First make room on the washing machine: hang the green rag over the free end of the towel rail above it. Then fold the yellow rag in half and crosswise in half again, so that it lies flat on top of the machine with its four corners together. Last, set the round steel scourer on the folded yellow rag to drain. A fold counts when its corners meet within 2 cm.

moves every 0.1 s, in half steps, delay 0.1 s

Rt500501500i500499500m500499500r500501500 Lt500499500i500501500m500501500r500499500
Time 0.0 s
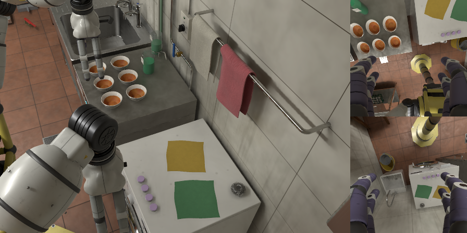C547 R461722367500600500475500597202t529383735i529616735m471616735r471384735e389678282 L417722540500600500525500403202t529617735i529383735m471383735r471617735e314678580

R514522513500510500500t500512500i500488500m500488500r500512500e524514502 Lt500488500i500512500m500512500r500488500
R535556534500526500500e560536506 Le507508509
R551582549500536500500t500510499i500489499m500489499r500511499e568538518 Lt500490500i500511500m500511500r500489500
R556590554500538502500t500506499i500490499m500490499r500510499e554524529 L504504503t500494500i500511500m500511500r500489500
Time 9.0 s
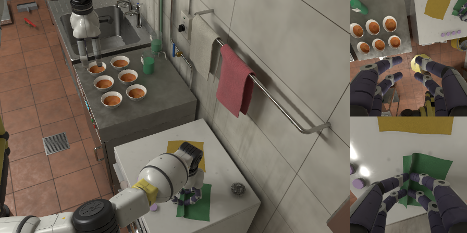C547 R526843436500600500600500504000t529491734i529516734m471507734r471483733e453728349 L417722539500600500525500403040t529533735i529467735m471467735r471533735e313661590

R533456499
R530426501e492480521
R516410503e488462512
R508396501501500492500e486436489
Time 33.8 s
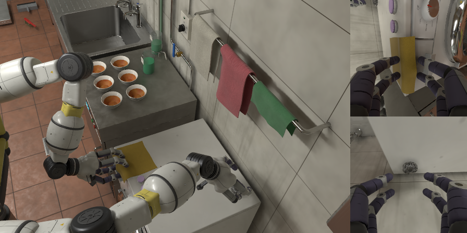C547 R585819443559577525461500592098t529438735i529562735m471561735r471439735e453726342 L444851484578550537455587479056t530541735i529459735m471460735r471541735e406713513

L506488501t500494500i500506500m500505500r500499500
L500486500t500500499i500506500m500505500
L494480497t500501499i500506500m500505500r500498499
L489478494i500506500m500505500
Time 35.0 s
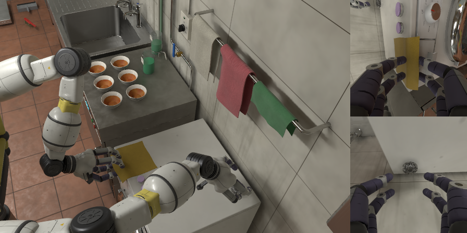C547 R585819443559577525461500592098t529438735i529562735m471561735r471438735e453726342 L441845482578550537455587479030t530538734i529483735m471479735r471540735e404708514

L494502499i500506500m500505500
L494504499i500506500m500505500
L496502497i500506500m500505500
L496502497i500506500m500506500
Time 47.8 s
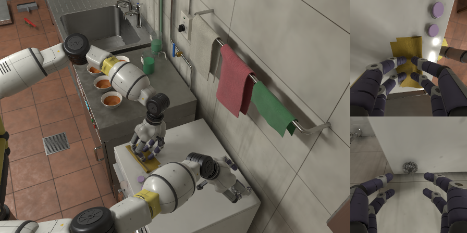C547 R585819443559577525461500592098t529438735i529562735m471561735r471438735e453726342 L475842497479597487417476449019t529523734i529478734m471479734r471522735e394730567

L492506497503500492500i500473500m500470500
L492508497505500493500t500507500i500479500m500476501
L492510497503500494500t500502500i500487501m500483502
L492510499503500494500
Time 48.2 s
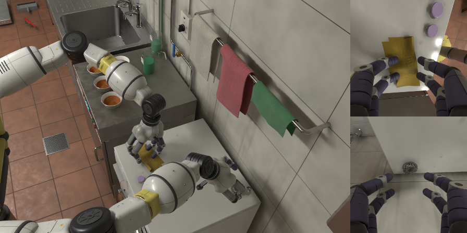C547 R584818443559577525461500592098t529438735i529562735m471561735r471438735e453726342 L473841496484598490416481449061t529541734i529454733m471455732r471540735e393727568

L494510499503500496500i500496502m500492503
L492510499502500498500i500499502m500495503
L492510497500500498500i500502502m500498503
L490510496500500498500i500505501m500500502
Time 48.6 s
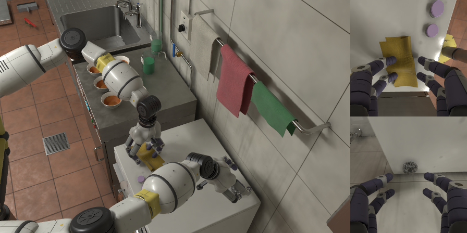C547 R585819443559577525461500592098t529438735i529562735m471561735r471438735e453727342 L472841495490599494415488448068t529541734i529448734m471449734r471541735e391724570

L490512496500500498500i500507501m500502502
L490512496i500507500m500504502
L489510496498500500500i500507500m500506501
L489510496m500507501
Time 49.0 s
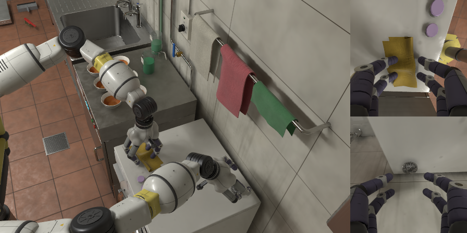C547 R585819443559577525461500592098t529438735i529562735m471561735r471438735e453726342 L471841495493600496415492448061t529541734i529455735m471451736r471541735e391722570

L490510496500500500500i500503499m500506500
L492510497m500506500
L492510497500500500500
L494510499500500498500m500503500
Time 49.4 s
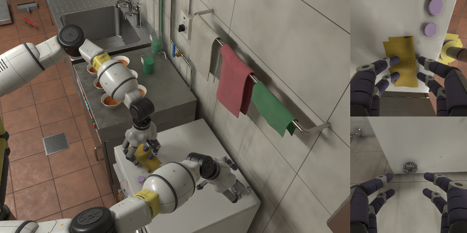C547 R585819443559577525461500592098t529438735i529562735m471561735r471438735e453727342 L470842494495600497415494448057t529541734i529459735m471458735r471541735e390721570

L496510499501500496500m500502500
L498510498501500496500
hold
L498506500
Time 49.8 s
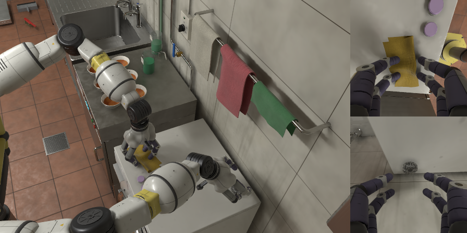C547 R585819443559577525461500592098t529438735i529562735m471561735r471438735e453727342 L470842494498600500415498448056t529541734i529460734m471460735r471541735e390719570

hold
hold
L498490500m500500501
L500474502498498502500t500495500i500504500m500506500r500494500e493484503
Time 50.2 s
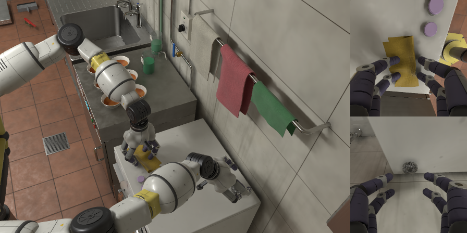C547 R585819443559577525461500592098t529438735i529562735m471561735r471438735e453727342 L470842494498600499415498448056t529541734i529460734m471460735r471541735e390719571

L508454512500494498500
L515446521503492496500t500495500i500504500m500506499r500494500
L511462516500494498500t500495500i500504500m500504500r500495500
L505490505500496500500t500496500i500504500
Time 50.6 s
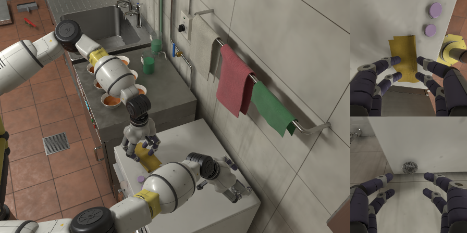C547 R584818443559577525461500592098t529438735i529562735m471561735r471438735e453726342 L471832497500600500417500444047t529535734i529464734m471466734r471535735e387714572

Lt500499500i500501500m500501500
L500502498t500496499i500506499m500507498r500492498
Lt500499500i500502500m500501500r500499500
R500500502 Lt500497499i500504499m500504499r500496499
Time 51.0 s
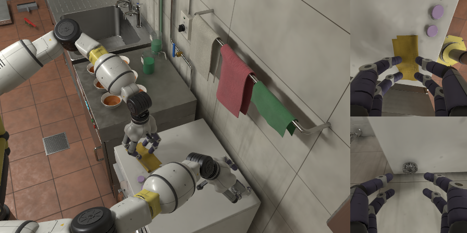C547 R585819443559577525461500592098t529438735i529562735m471561735r471438735e453726342 L472832497500600500418500443040t529532734i529467734m471469734r471531734e387714571

L500500500t500501501i500499501m500497501r500503501
hold
L498498500
Lr500502500
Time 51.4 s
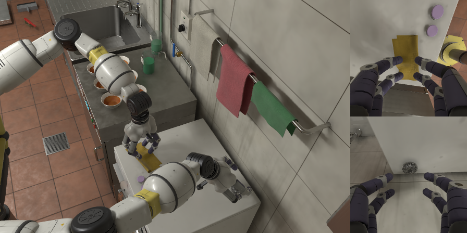C547 R585819443559577525461500592098t529438735i529562735m471561735r471438735e453727342 L472832497500600500418500443038t529532735i529468735m471469734r471530735e387714571

hold
hold
L519502481508498489500
L539502464514496478500
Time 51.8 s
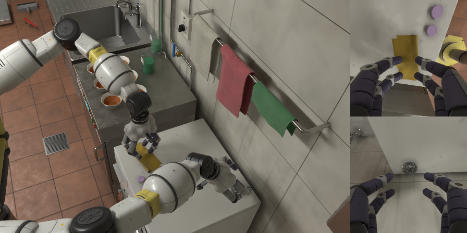C547 R585819443559577525461500592098t529438735i529562735m471561735r471438735e453727342 L472832497501600501418501443038t529532735i529468735m471469735r471532735e387714572

L540504456516496476500
R500500498 L533508463516498480500e518470442
L514518476510498488500
R500500500 L498520486
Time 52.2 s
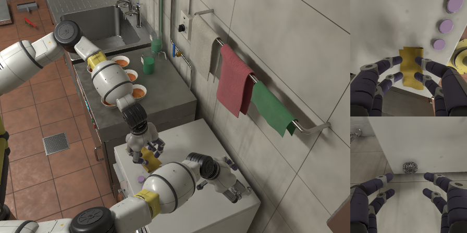C547 R585819443559577525461500592098t529438735i529562735m471561735r471438735e453727342 L480834489515598512421519442038t529532735i529468735m471469735r471532735e392709560

L489520492
R500500500 L485518491
L486516487
L486516489
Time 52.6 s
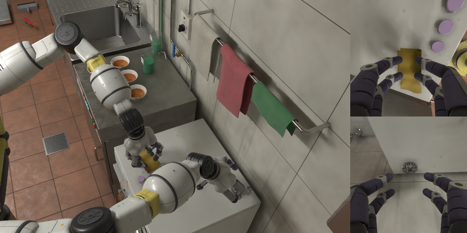C547 R585819443559577525461500592098t529438735i529562735m471561735r471438735e453727342 L478838487516598512421521442038t529531735i529468735m471469735r471532735e393709558

R500500502 L489516492
L493512495
L496494497
L498476502
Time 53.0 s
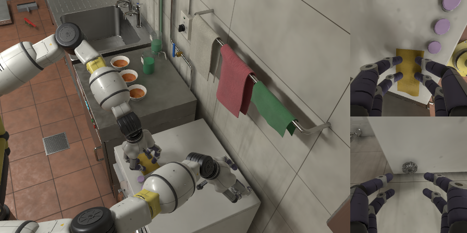C547 R585819444559577525461500592098t529438735i529562735m471561735r471438735e453727342 L476840486517598513421521442038t529532735i529468735m471469735r471532735e393710557

L496466513495502507500
L493470529487504516500
L491476543484504524500
L490480547483504526500e484528546
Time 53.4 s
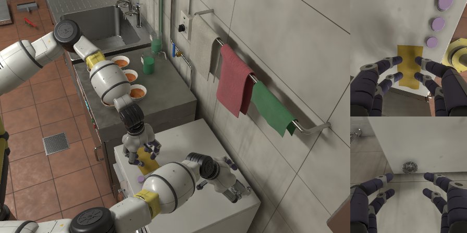C547 R585819443559577525461500592098t529438735i529562735m471561735r471438735e453727342 L474833491507600505418509443038t529532735i529468735m471469735r471532735e390711565

L493488527489502516500
L496496510
hold
hold
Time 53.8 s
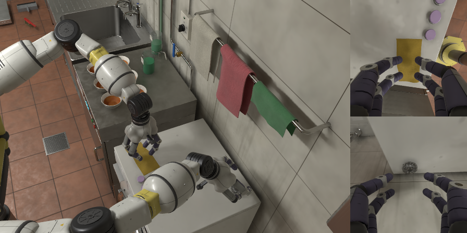C547 R585819443559577525461500592098t529438735i529562735m471561735r471438735e453727342 L473832494500600500417500444038t529532735i529468735m471469735r471532735e388713569

L500500500500460500500
L502500500500418500500e498476488
R500500500 L502500500500402500500
L500500500500400500500e499470482
